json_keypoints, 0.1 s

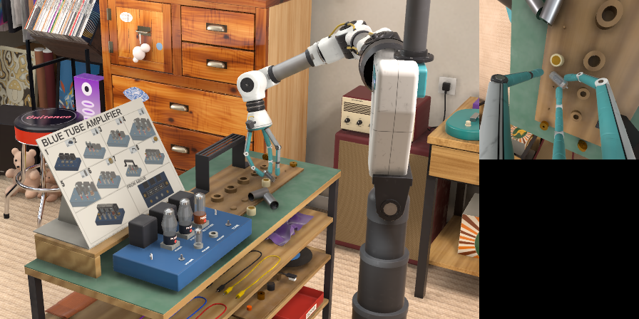R 346 -565 35, -22 20 -96, 71 -64 -30, 41, tips 0 -44 200, 16 9 200, -16 9 199. Base. Camera 149 1747 992, 12 -92 -37, -99 -13 1
{"arm": {"points": [371.8, -589.7, 150.0, 324.1, -545.8, 44.4, 367.3, -585.2, 26.3], "thumb": [0.0, -44.2, 199.7], "index": [16.2, 9.3, 199.6], "middle": [-15.8, 9.2, 199.3]}, "base": [0.0, 0.0, 0.000]}

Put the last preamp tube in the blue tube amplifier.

{"arm": {"points": [367.4, -583.4, 160.6, 318.7, -538.3, 56.1, 361.1, -577.1, 37.1], "index": [16.1, 9.5, 199.6], "middle": [-15.5, 9.1, 199.6]}, "base": [0.1, 0.1, 0.000]}
